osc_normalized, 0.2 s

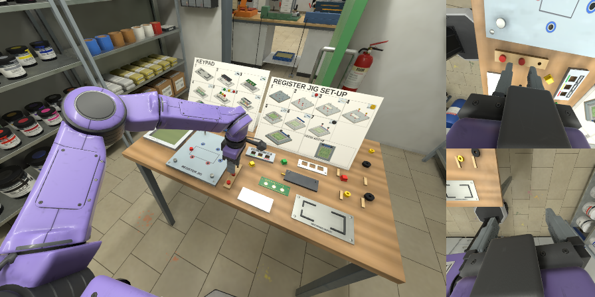R 432 -551 1198, 0 0 -100, 0 -100 0, 94. L 547 99 949, 0 0 -100, 98 -19 0, 32. Base. Head 16 45. Camera 128 22 1470, 68 19 -71, 27 -96 0

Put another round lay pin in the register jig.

[0.000, 0.000, 0.000, 0.000, 0.000, 0.000, -1.00, 0.019, -0.003, -0.101, 0.000, 0.000, 0.000, 0.32, 0.000, 0.000, 0.000, 0.000, 0.000]
